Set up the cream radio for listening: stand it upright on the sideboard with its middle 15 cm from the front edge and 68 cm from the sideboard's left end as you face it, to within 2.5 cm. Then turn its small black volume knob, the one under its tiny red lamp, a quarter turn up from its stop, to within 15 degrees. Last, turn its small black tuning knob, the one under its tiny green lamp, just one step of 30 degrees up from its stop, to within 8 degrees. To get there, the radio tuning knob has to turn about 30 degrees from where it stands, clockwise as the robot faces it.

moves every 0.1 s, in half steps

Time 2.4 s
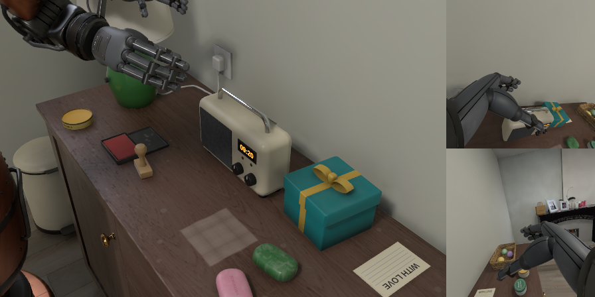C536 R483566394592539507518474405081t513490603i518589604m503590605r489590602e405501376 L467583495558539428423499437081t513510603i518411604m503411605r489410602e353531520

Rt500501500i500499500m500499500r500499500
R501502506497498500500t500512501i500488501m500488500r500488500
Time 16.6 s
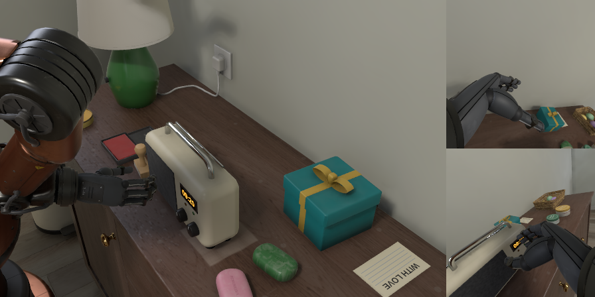C536 R460631415553533578582504443042t513512605i517566605m504567605r490567602e451558364 L467568495558539428423499437081t513510603i518411604m503411605r489410602e353515520

R505530496529520512500
R505530496529520512500
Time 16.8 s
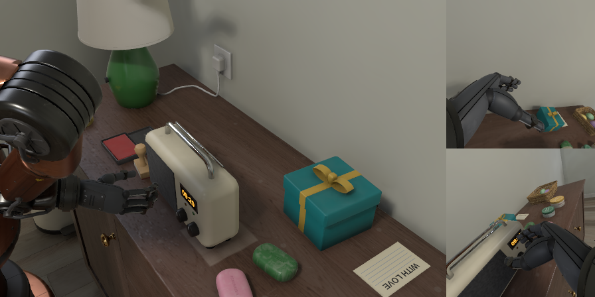C536 R461633415556528578578511439042t513512605i517566605m504567605r490567602e450564362 L467568495558539428422499437081t513510603i518411604m503411605r489410602e353515520

R505532496529520512500
R507532498529520512500
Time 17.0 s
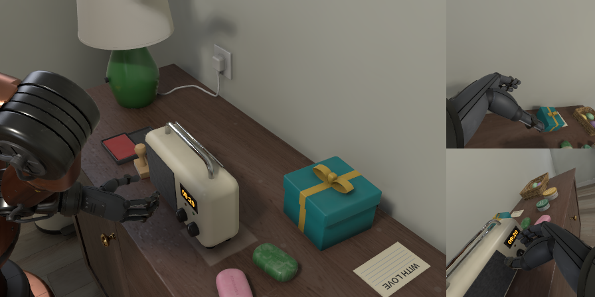C536 R462638414562521576571525434042t513512605i517566605m504567605r490567602e449569360 L467568495558539428422499437081t513510603i518411604m503411605r489410602e353515520

R506530499530520510500
R506530499530520510500
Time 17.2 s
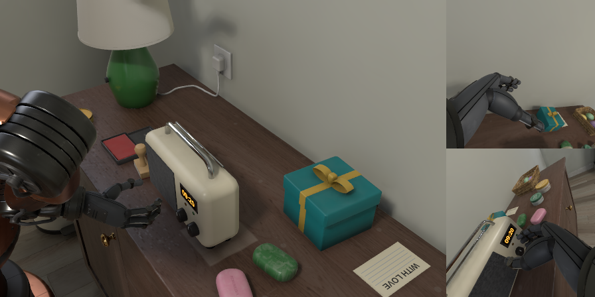C536 R463641414567515573565535433042t513512605i517566605m504567605r490567602e447574358 L467568495558539428423499437081t513510603i518411604m503411605r489410602e353515520

R506530499529520512500
R506530499529520512500
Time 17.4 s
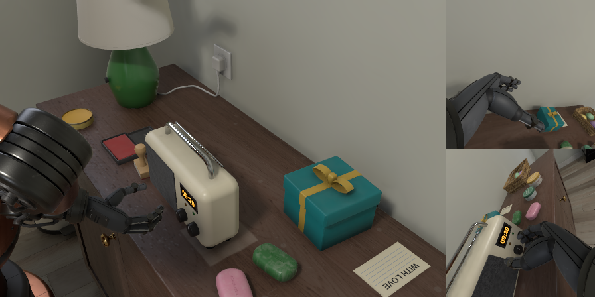C536 R464644414572510569558545432042t513512605i517566605m504567605r490567602e446578356 L467568495558539428423499437081t513510603i518411604m503411605r489410602e353515520

R504530498529520512500
R505530496529520512500
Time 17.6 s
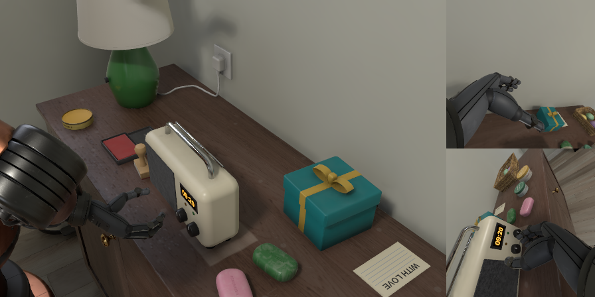C536 R464647413576506565553553433042t513512605i517566605m504567605r490567602e444583355 L467568495558539428423499437081t513510603i518411604m503411605r489410602e353515520

R506530499529520512500
R506526499527518511500
